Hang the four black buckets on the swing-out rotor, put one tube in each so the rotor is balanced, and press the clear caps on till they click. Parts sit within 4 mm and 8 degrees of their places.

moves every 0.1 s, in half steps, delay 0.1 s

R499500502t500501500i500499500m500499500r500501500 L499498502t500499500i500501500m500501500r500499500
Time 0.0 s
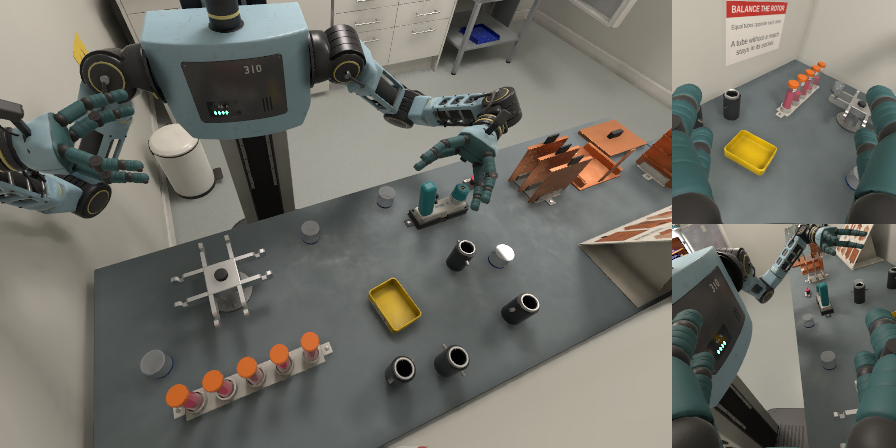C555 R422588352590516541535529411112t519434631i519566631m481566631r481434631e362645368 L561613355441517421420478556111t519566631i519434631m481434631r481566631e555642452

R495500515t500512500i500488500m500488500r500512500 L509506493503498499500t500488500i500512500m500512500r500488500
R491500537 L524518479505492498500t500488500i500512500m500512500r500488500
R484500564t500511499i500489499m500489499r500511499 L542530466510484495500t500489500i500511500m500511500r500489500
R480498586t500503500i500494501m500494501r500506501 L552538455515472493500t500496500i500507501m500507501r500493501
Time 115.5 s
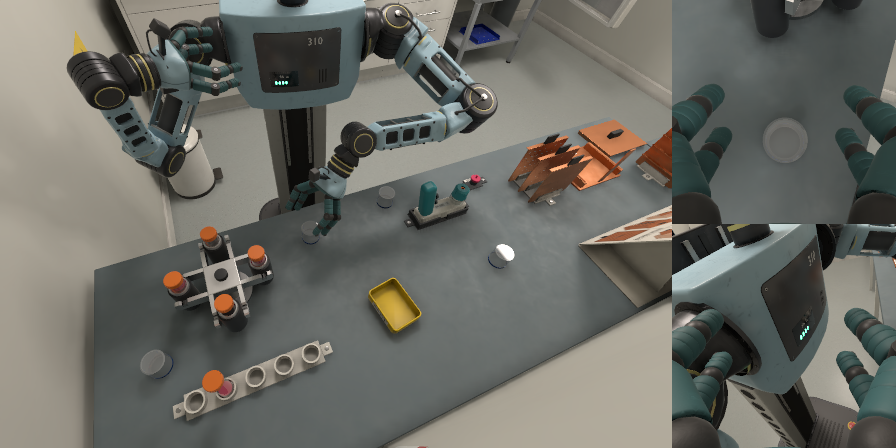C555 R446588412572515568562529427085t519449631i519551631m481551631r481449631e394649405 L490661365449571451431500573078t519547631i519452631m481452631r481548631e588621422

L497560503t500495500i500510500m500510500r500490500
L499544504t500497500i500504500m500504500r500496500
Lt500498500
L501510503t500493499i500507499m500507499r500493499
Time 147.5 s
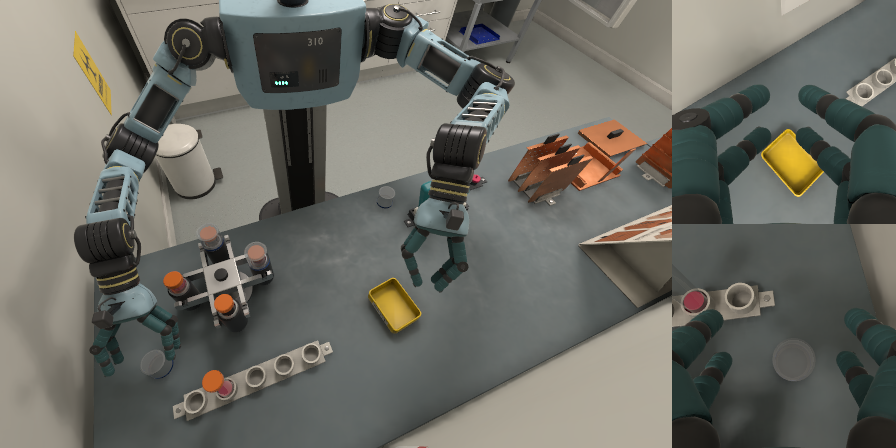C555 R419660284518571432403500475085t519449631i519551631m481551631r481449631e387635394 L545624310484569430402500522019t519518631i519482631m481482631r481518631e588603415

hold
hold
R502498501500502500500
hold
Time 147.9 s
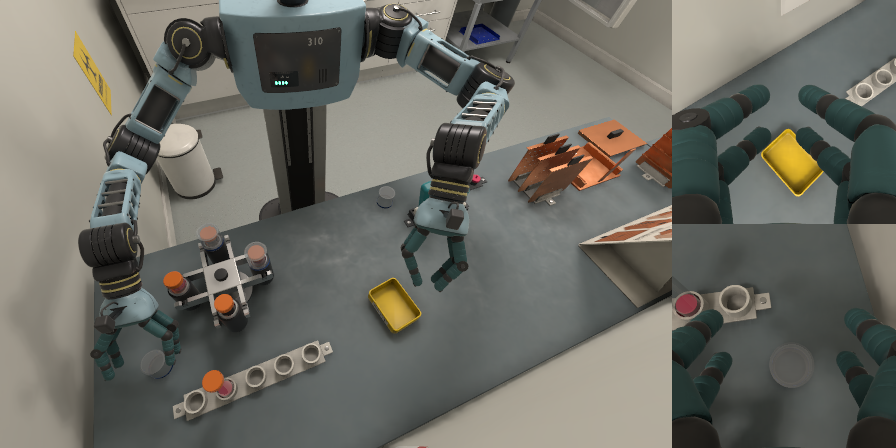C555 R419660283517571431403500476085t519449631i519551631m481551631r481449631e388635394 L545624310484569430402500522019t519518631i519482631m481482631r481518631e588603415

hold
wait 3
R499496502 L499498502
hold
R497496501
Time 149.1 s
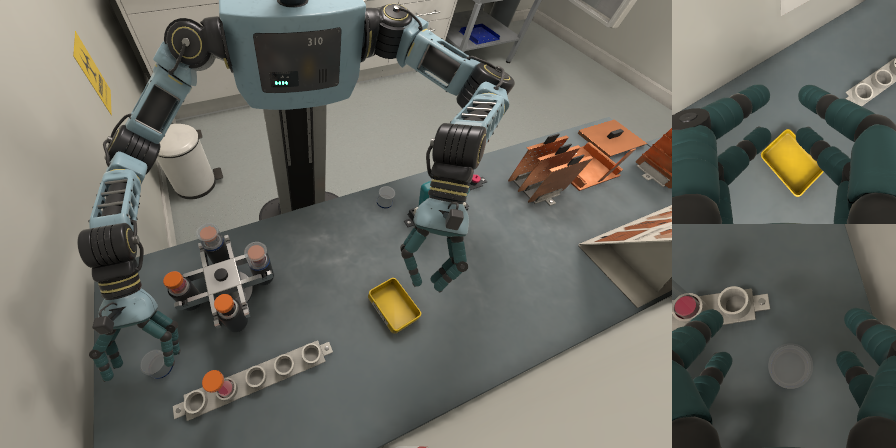C555 R419660283516571431403500477085t519449631i519551631m481551631r481449631e388635393 L545624310484569430402500522019t519518631i519482631m481482631r481518631e588603415

R491542501t500513500e510516508
R491546501t500505500i500496500m500496500r500504500e511516506
R495544502t500503500i500495500m500495500r500505500
R499538504t500504500i500494500m500494500r500506500
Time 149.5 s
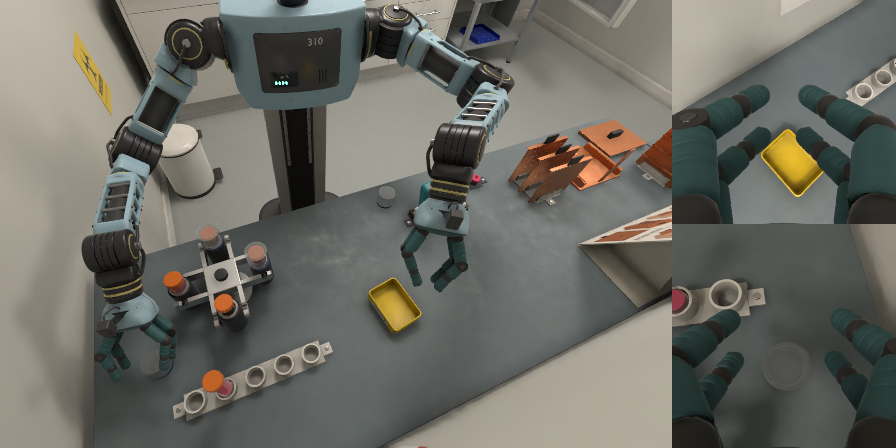C555 R417665283517570431403500477062t519462631i519541631m481541631r481459631e389637395 L545624310484569430402500522019t519518631i519482631m481482631r481518631e588603415

R501526504t500516497i500477496m500477496r500523496
Rt500505499i500493499m500493499r500507499
Rt500496501i500504500m500504500r500496500
R499502502m500508501r500492501
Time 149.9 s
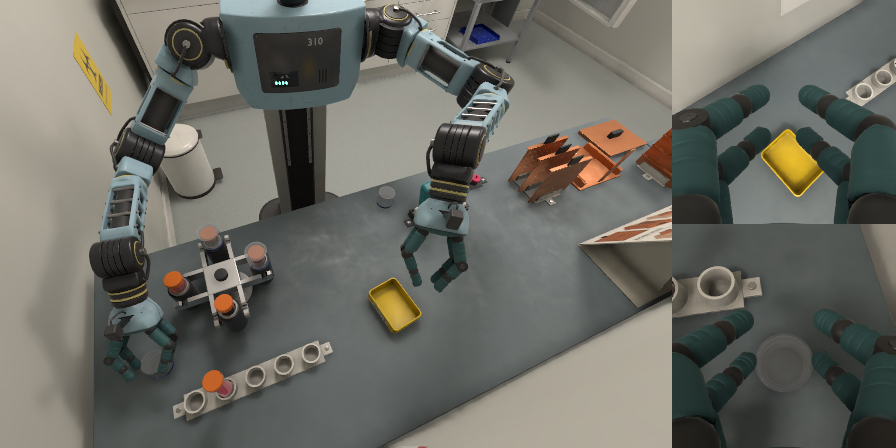C555 R417670283517570431403500477038t519472629i519527630m481530630r481470630e389638395 L545624310484569430402500522019t519518631i519482631m481482631r481518631e588603415

Ri500507501
Rt500498500m500502500
Rt500506500i500494500m500494500r500506500
R501498503t500512500i500488500m500488500r500512500
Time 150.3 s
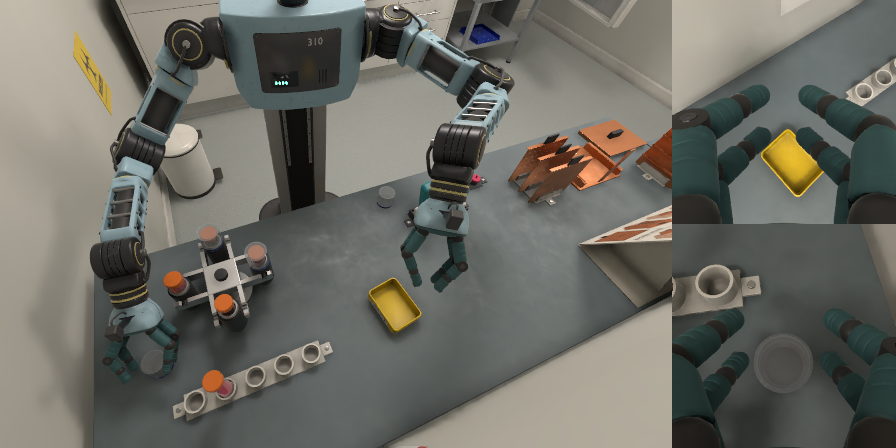C555 R417671283517570431403500477056t519464631i519536631m481537631r481463631e389638395 L545624310484569430402500522019t519518631i519482631m481482631r481518631e588603415

Rt500512500i500488500m500488500r500512500
R501500503t500501500i500496500m500495500r500505500
Rt500501499i500497499m500495499r500505499
Rt500504498i500492497m500489497r500511497
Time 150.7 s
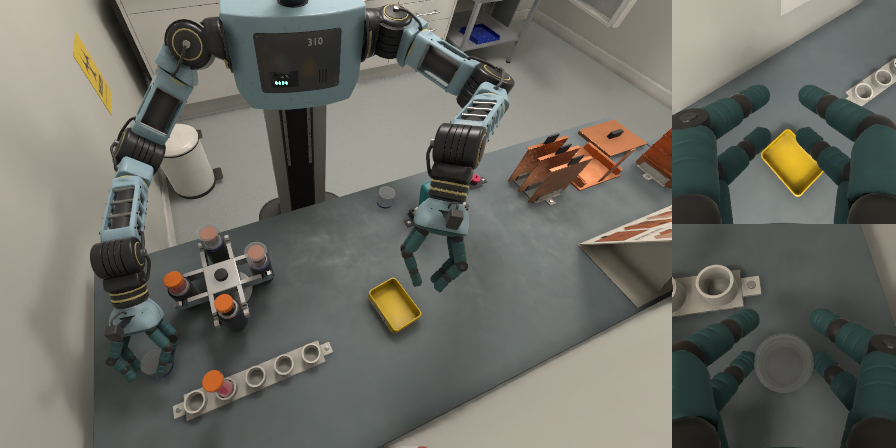C555 R417671283517570431403500477035t519475631i519526631m481530632r481470632e389638395 L545624310484569430402500522019t519518631i519482631m481482631r481518631e588603415

Rt500509497i500487496m500483495r500517495
hold
R501496503
R501478503i500498499
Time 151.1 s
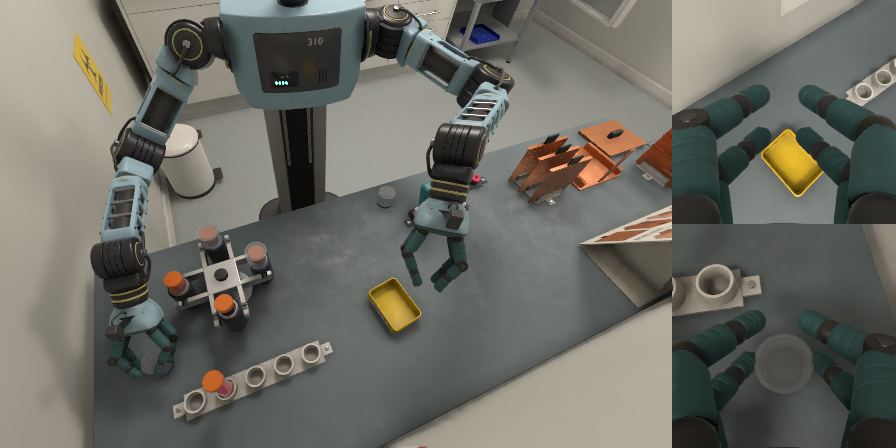C555 R417671283517570431403500477017t519481628i519515628m481529631r481471631e389638395 L545624310484569430402500522019t519518631i519482631m481482631r481518631e588603415

R501454503m500484496
R501418504
R501392509500502500500
R505376521500504500500e486472486
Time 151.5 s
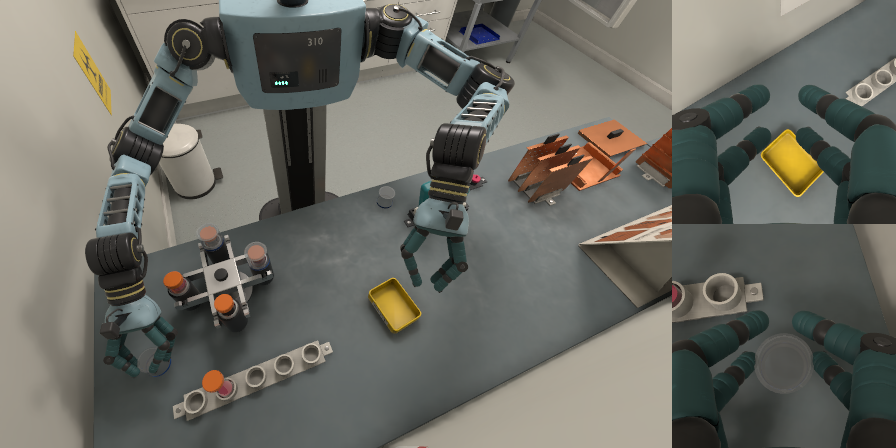C555 R417663283516570431403500477015t519482628i519514627m481529631r481471631e387635394 L545624310484569430402500522019t519518631i519482631m481482631r481518631e588603415

R508372532500506500500e484474490
R514376551500506500500e481480500
R518386570500508500500
R524408593
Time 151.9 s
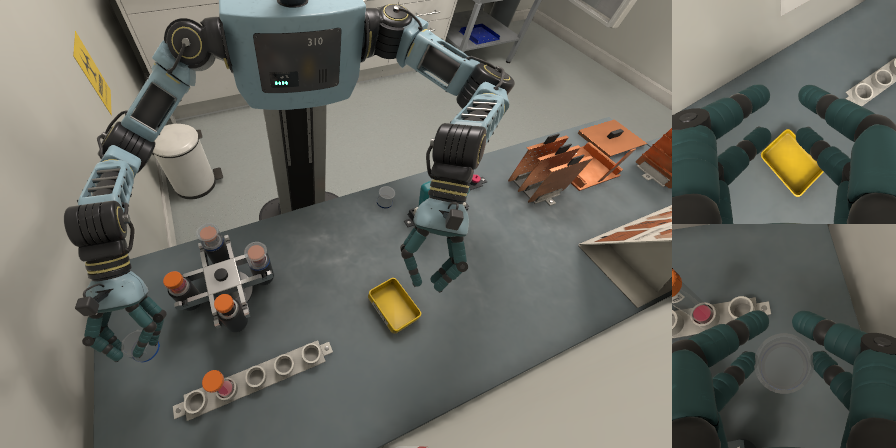C555 R418644288514570430402500480015t519482628i519514627m481529631r481471631e384632394 L545624310484569430402500522019t519518631i519482631m481482631r481518631e588603415

R527430609500506500500
R531452621500506500500
R531472621501506498500e467504546
R527494603
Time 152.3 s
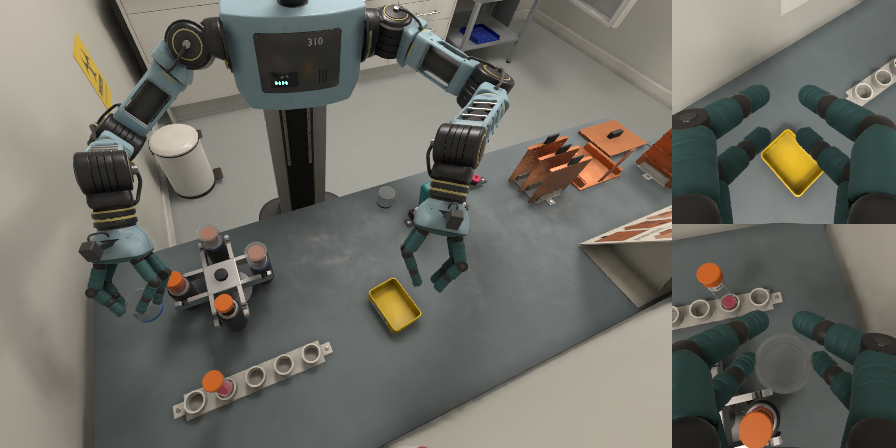C555 R422633305512570429401500484015t519482628i519514627m481529631r481471631e377631401 L545624310484569430402500522019t519518631i519482631m481482631r481518631e588603415

R521510578
R513514547
hold
hold
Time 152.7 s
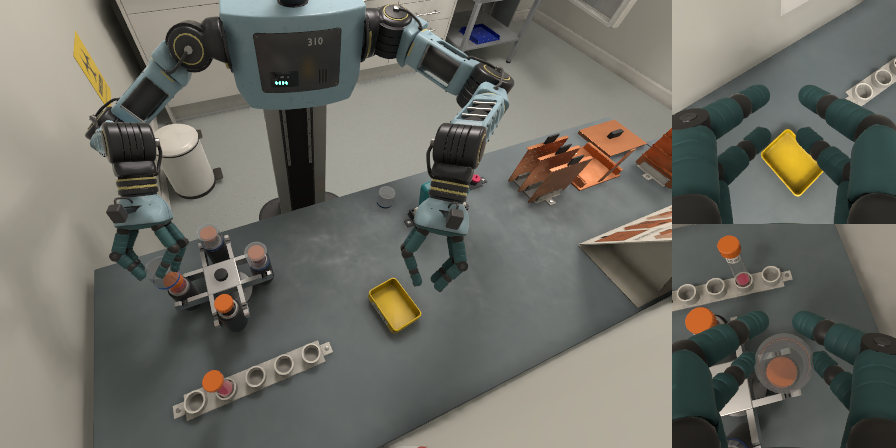C555 R425633317511570429401500485015t519482628i519514627m481529631r481471631e374632406 L545624310484569430402500522019t519518631i519482631m481482631r481518631e588603415

hold
hold
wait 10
R500502500499502502500
R501506498
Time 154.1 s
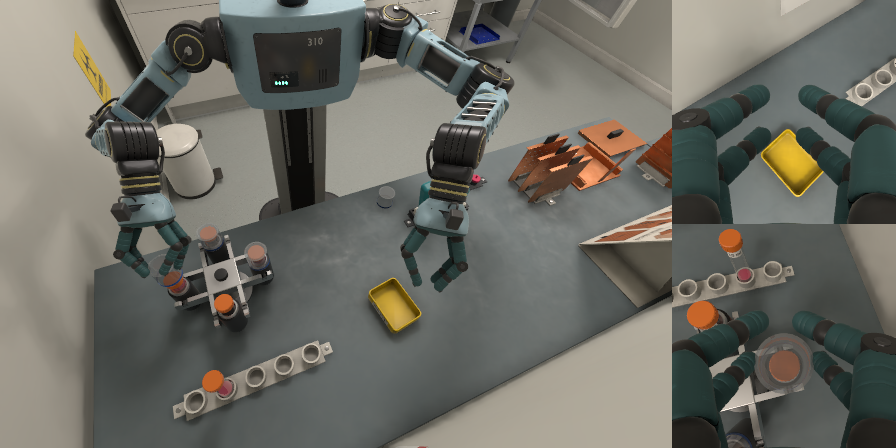C555 R425634317511570430401500485015t519482628i519514627m481529631r481471631e374632406 L545624310484569430402500522019t519518631i519482631m481482631r481518631e588603415

R501518498
R502532501
R501546503
R501552504
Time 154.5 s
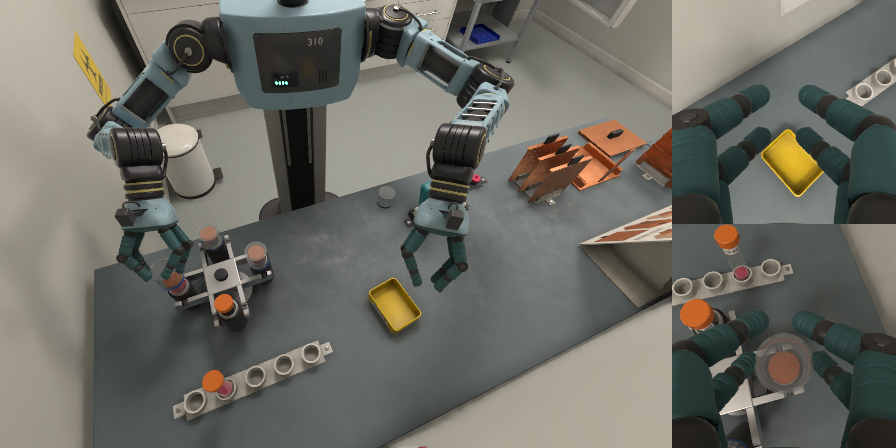C555 R426637317510570429401500486015t519482628i519514627m481529631r481471631e374633406 L545624310484569430402500522019t519518631i519482631m481482631r481518631e588603415

R499550504
R499542502
R499528502
hold
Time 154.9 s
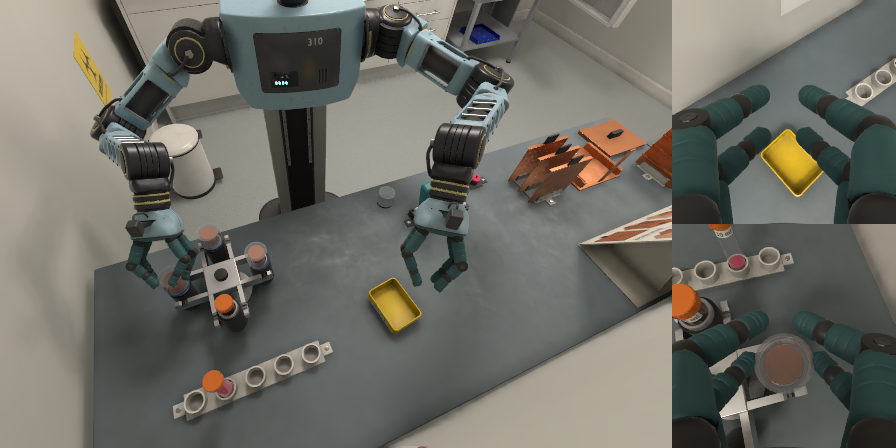C555 R425646317510570429401500486015t519482628i519514627m481529631r481471631e374635410 L545624310484569430402500522019t519518631i519482631m481482631r481518631e588603415

hold
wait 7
R501500503t500498501i500502501m500486497r500514497
R501502503t500491502i500510503m500495499r500505499
Rt500484503i500520504m500505500r500495500e507508498
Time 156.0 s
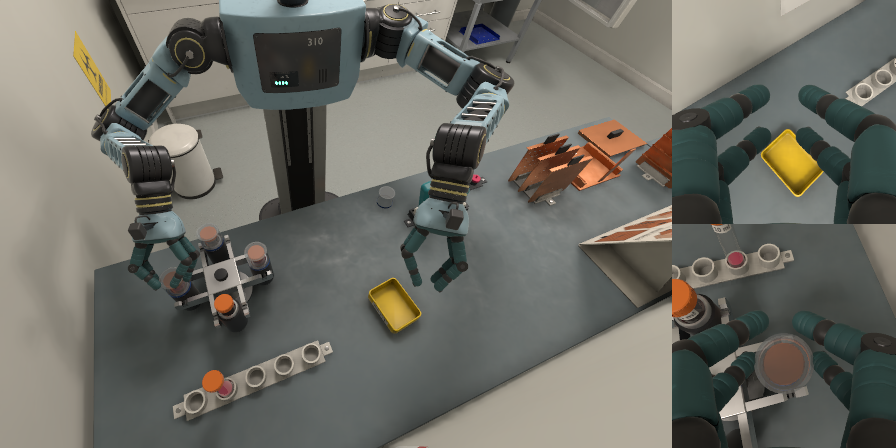C555 R425646317510570429401500486016t519482628i519514627m481529631r481471631e374635410 L545624310484569430402500522019t519518631i519482631m481482631r481518631e588603415

R499500502t500484502i500521503m500508500r500492500
R499488502m500508500r500491500
R499474502r500494500
R501464503m500502500r500498500
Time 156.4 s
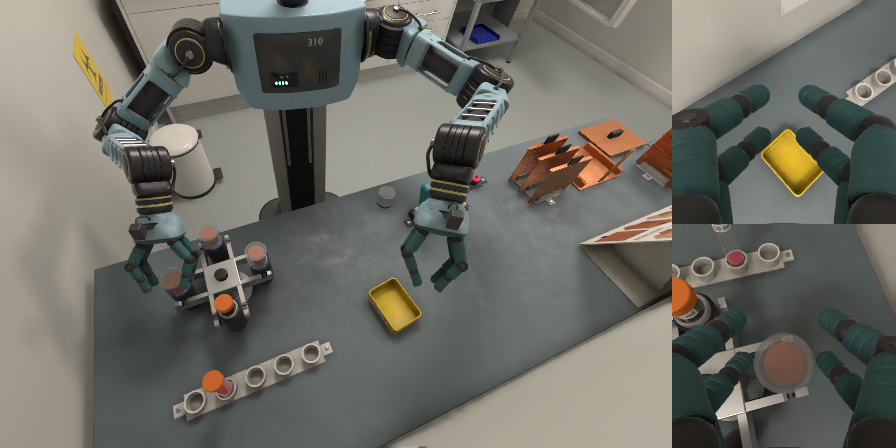C555 R425646317510570429401500486055t519464631i519535631m481536631r481464631e374635410 L545624310484569430402500522019t519518631i519482631m481482631r481518631e588603415

R501464503
R501472503
hold
hold
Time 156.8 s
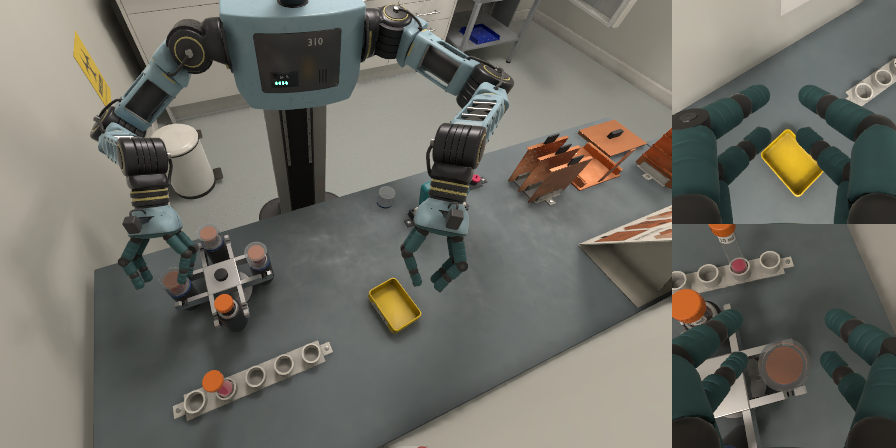C555 R426641317510570429401500486057t519463631i519537631m481537631r481463631e374634408 L545624310484569430402500522019t519518631i519482631m481482631r481518631e588603415

hold
hold
Rt500506500i500494500m500494500r500506500
R501498504t500512500i500488500m500488500r500512500
Rt500512500i500488500m500488500r500512500
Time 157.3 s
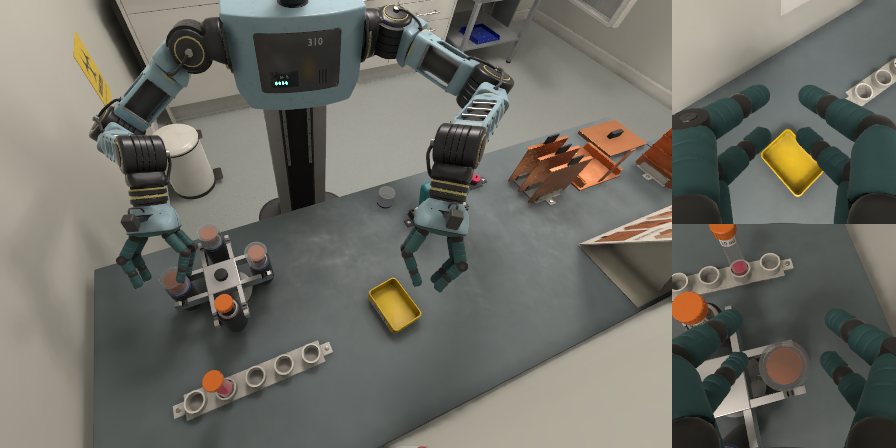C555 R426640317510570429401500486052t519467631i519534631m481535631r481465631e374634408 L545624310484569430402500522019t519518631i519482631m481482631r481518631e588603415

Rt500512500i500488500m500488500r500512500
R499504504t500506500i500493500m500490500r500510500
R499510502t500505500i500495500m500495500r500505500
R500518500t500502500i500499500m500499500r500501500
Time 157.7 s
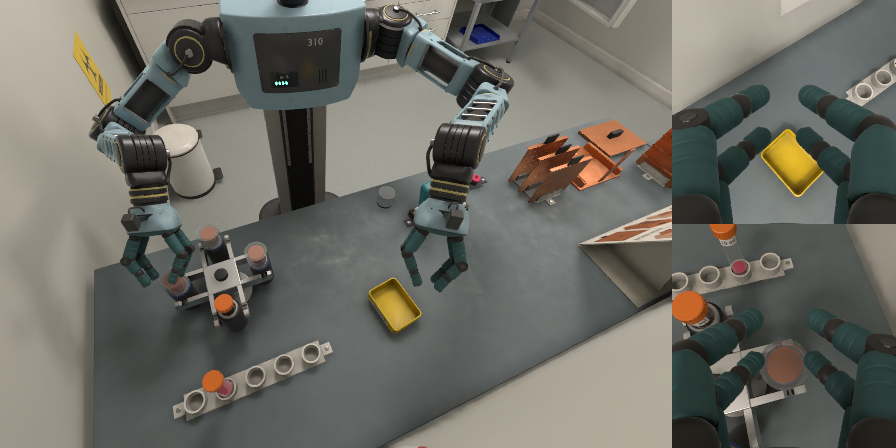C555 R426640317510570429401500486027t519479631i519522631m481522631r481478631e374634408 L545624310484569430402500522019t519518631i519482631m481482631r481518631e588603415

R501524498t500505498i500493498m500494498r500505498
R501528498t500501500i500497500m500498500r500502500
R501532498502500501500t500504499i500494499m500493499r500507499
Rt500507498i500491497m500487496r500513496
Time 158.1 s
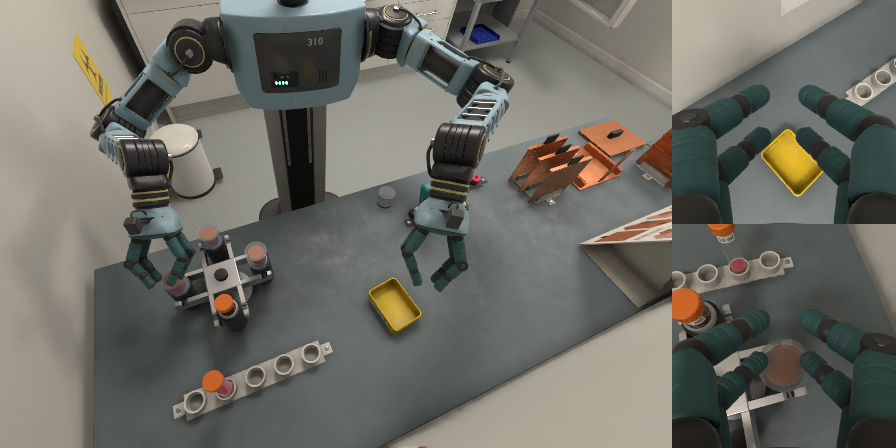C555 R426643317510569429401500486018t519483631i519517630m481521631r481479631e374634409 L545623310484569430402500522019t519518631i519482631m481482631r481518631e588603415

R499530496t500510496i500487495m500482494r500518494
Rt500496501i500504501m500496500r500503500
R497528497
R496518499m500495500r500503501
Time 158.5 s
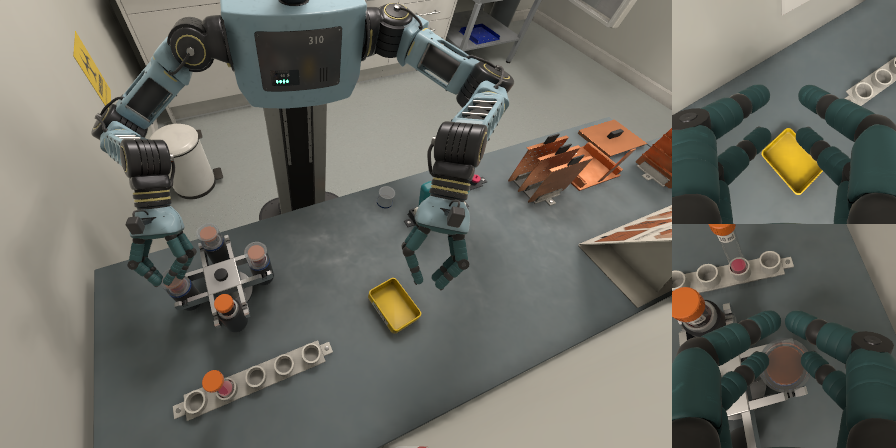C555 R426643317510569429401499486009t519487629i519512629m481522631r481480631e374635409 L545624310484569430402500522019t519518631i519482631m481482631r481518631e588603414

R497504501m500494500r500504501
R497490503m500493500e504500495
R499478504r500505500
R499478504m500492498
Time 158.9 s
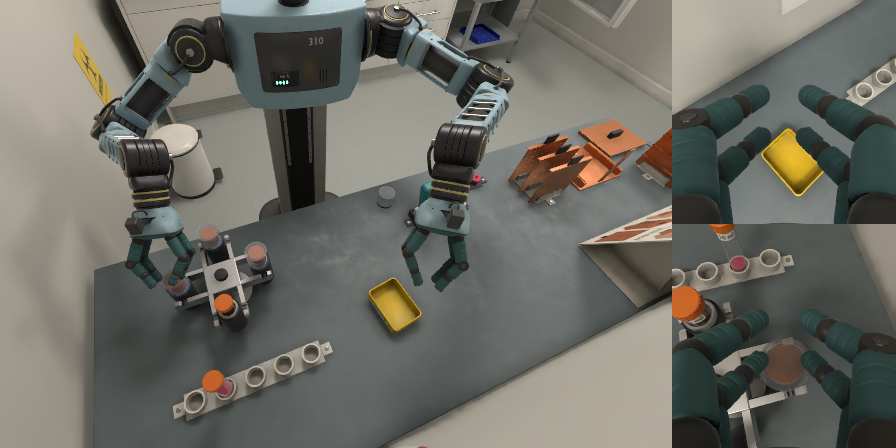C555 R426642317510571430401499485020t519482631i519518631m481520632r481480632e374634408 L545624310484569430402500522019t519518631i519482631m481482631r481518631e588603414

Rr500505499
Rm500500499r500500499
R501494504m500503500 L501498504
Rm500504501r500498500
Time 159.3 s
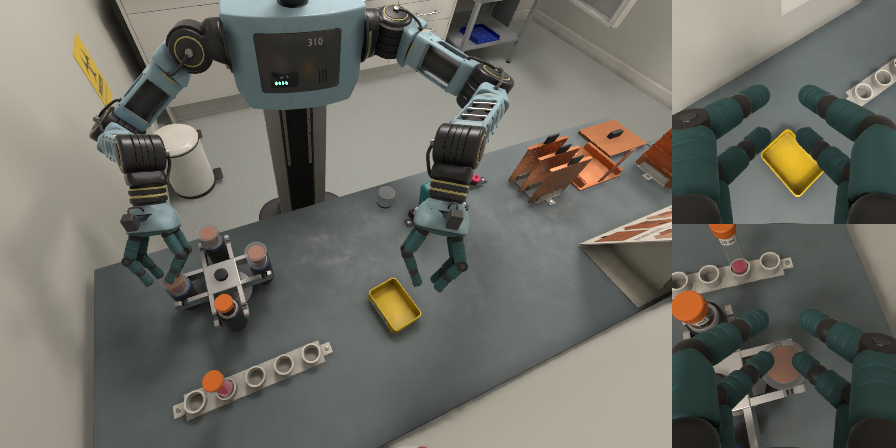C555 R425640317510570430401500486020t519482631i519518631m481515630r481484631e374634408 L545624310484569430402500522019t519518631i519482631m481482631r481518631e588603415

hold
R501496503t500494500i500506500m500508500r500493500
R510482508t500482500i500518500m500519500r500481500
R522466516500496500500t500471500i500529500m500529500r500470500
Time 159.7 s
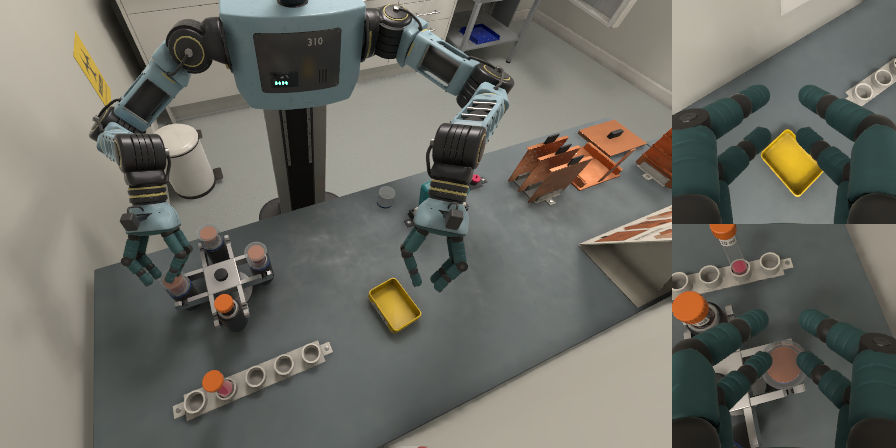C555 R426640317510570430401500486026t519478631i519521631m481521631r481480631e375634407 L544624310484569430402500522019t519518631i519482631m481482631r481518631e588603415

R553462536500488500500t500475500i500527500m500527500r500473500
R583470555502480501500
R604484571502472501500e525514477
R617498577502468501500t500498500i500503500e533520478
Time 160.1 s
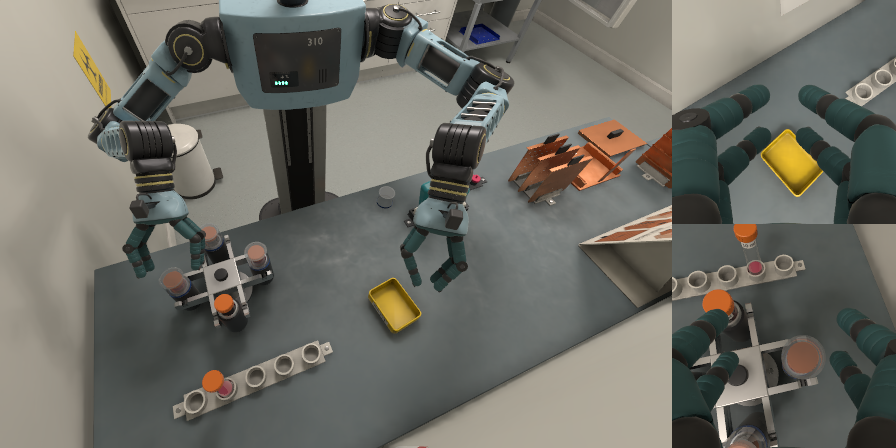C555 R434635323514571431402499479082t519451631i519549631m481549631r481452631e377634404 L544624310484569430402500522019t519518631i519482631m481482631r481518631e588603415

R622508581502466501500m500501500e539526480
R624514582502466501500e544526477
R623516584502466501500e549528475
R625518584502466501500e556530473
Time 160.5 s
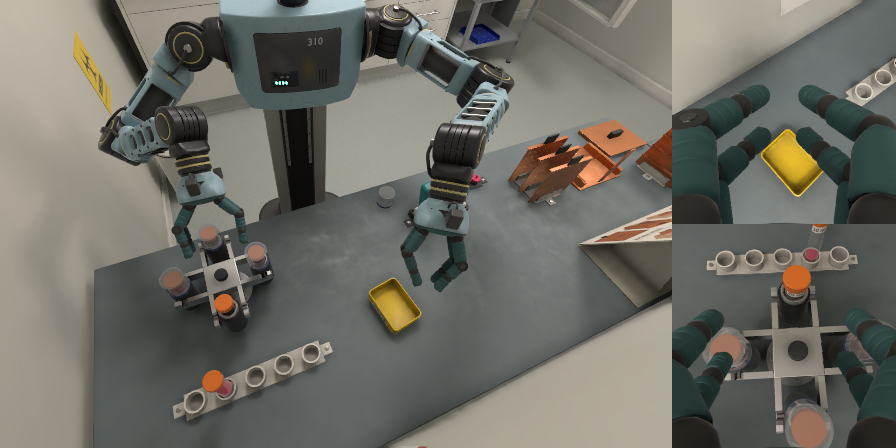C555 R453636335525572435407499462085t519450631i519551631m481551631r481450631e383638401 L545624310484569430402500522019t519518631i519482631m481482631r481518631e588603415

R625518584502464501500e563530471
R626518582502464501500e569528471
R626518582502464501500e572524470
R626518582502464501500e566508462
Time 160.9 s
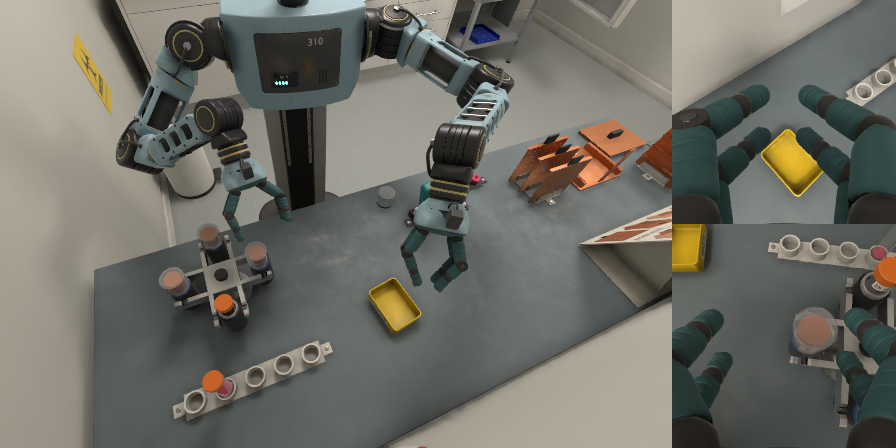C555 R473639348536572441416498446085t519450631i519551631m481551631r481450631e393642396 L545624310484569430402500522019t519518631i519482631m481482631r481518631e588603415

R623518584502464501500e568504463
R623518584502466501500e570496459
R623520584503466499500e575494461
R623520584502466501500
